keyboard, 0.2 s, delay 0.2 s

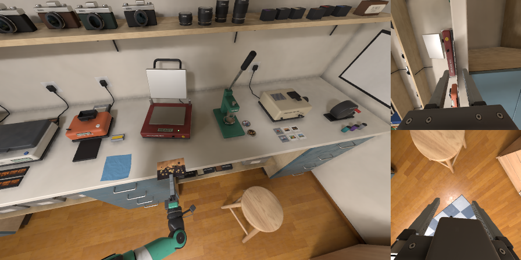R 426 801 -151, 0 100 0, 81 0 -59, 80. L -120 679 215, -19 0 98, 0 100 0, 33. Base. Head 36 52. Camera 1541, 0 79 61, 100 0 0

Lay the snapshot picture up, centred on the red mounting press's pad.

-
